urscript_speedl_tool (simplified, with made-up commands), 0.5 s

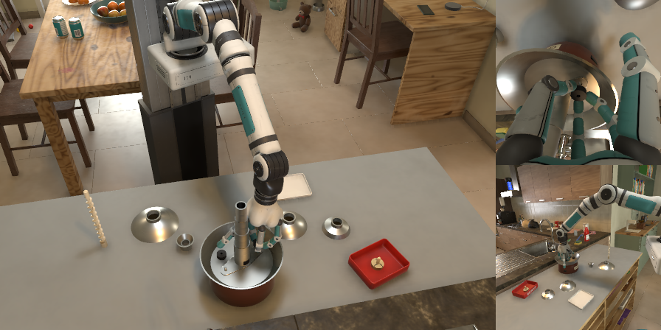R 23 971 765, -12 98 -15, 55 -6 -84, 22, tips 0 -19 146, 93 -30 143, 11 16 146, -11 16 146, -100 -33 140. Base. Camera 1096, 0 67 74, 100 0 0

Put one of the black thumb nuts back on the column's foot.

speedl(in_tool([0.003, -0.001, 0.023, 0.02, 0.06, 0.12]), a=5)
rq_move(243)
set_thumb([0.000, 0.000, 0.000])
set_index([-0.002, 0.000, 0.002])
set_middle([0.000, 0.000, 0.000])
set_ring([0.000, 0.000, 0.000])
set_little([0.000, 0.000, 0.000])
set_base([0.000, 0.000, 0.000])
